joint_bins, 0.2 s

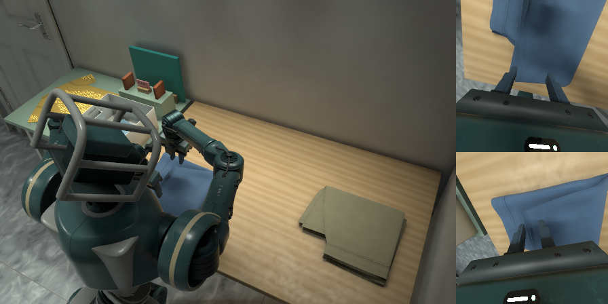R joints 82 -11 -88 57 -100 79 70, 492 157 892, 9 16 -98, -1 -99 -16, 27. L joints 80 44 -88 141 -108 97 96, 306 140 917, 19 5 -98, 0 -100 -5, 59. Torso joints 372. Base. Camera -355 -572 1958, 62 37 -69, 46 -89 -6

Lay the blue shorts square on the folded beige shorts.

129 142 127 146 126 127 132 70 127 113 125 123 121 133 137 138 128 128 128 128
